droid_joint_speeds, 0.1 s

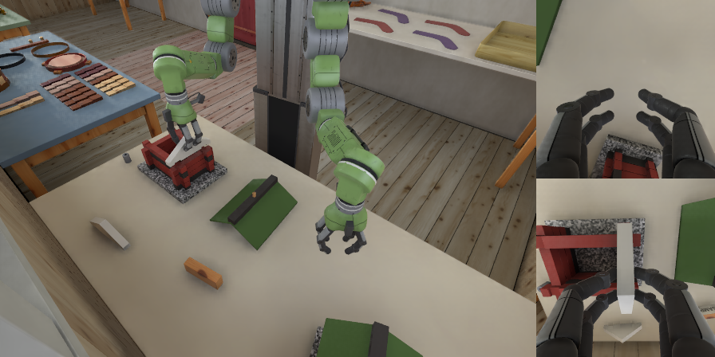R joints -13 -41 44 111 118 150 50, 304 -145 174, 1 0 -100, 15 99 0, 16, tips 18 -16 146, 18 16 146, -18 16 146, -18 -16 146. L joints 35 -19 42 81 133 130 37, 364 397 111, 0 0 -100, -49 87 0, 33, tips 19 25 146, 18 -24 147, -18 -25 147, -18 25 146. Torso joints 844. Base. Camera 820 469 756, -61 -37 -70, -52 85 0

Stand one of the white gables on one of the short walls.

[-0.04, -0.01, -0.04, 0.05, 0.02, -0.03, 0.06, 0.99, 0.000, 0.000, 0.000, 0.000, 0.000, 0.000, 0.000, 0.000, 0.000, 0.000, 0.000, 0.000, 0.00, -0.01, 0.00, 0.01, 0.00, 0.00, 0.00, 0.74, 0.000, 0.000, 0.000, 0.000, 0.000, 0.000, 0.000, 0.000, 0.000, 0.000, 0.000, 0.000, 0.000, 0.000, 0.000, 0.00]
